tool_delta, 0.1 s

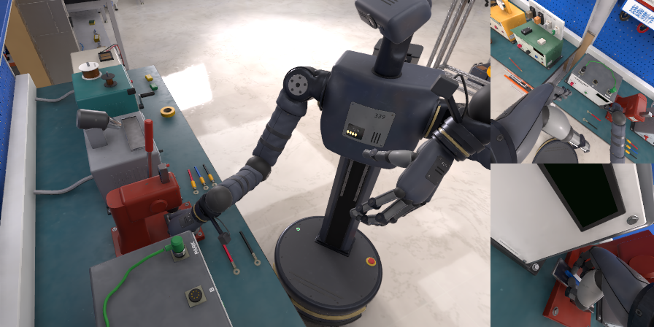R -196 845 566, -18 94 27, -90 -5 -42, 1, tips 17 35 107, 19 56 108, 7 45 64, -10 43 56, -22 42 51. L 211 415 395, -56 66 50, 29 -41 86, 96, tips 15 12 123, 21 -106 124, 4 -106 125, -13 -107 122, -28 -104 102. Camera 893, 0 68 73, 100 0 0

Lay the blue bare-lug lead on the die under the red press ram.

R500500500500500500507t500495501i499505500m500500500r500500500l500500500
